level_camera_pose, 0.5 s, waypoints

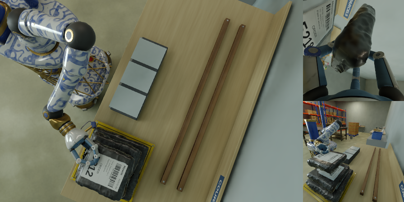R -204 896 -119, 67 4 -74, 2 -100 -3, 35, tips 0 -46 146, 6 14 141, -5 14 141. Base. Camera 1962, 1 99 12, 100 -1 0
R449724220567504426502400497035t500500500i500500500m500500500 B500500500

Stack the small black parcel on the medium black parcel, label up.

R447728219569516430511401488020t500535490i482478481m517479482
